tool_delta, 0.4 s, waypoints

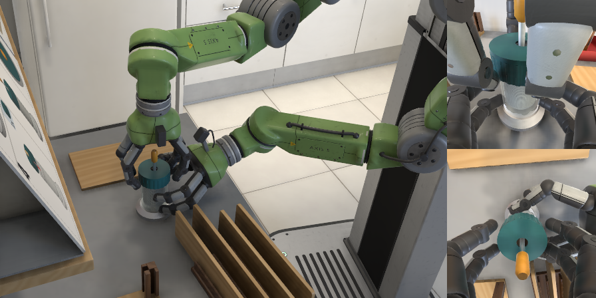R -82 769 872, 0 100 0, 93 0 36, 59, tips 18 -37 147, 18 38 146, -18 38 146, -18 -38 146. L -78 821 876, -83 30 -47, -49 0 87, 42, tips 18 29 146, 18 -29 146, -18 -30 146, -18 30 146. Camera 865, 4 63 78, 100 -6 0

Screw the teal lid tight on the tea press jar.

R500500500501500393497t500502500i500498500m500498500r500502500 L500501499500501500485t500472489i500537483m500538483r501461483
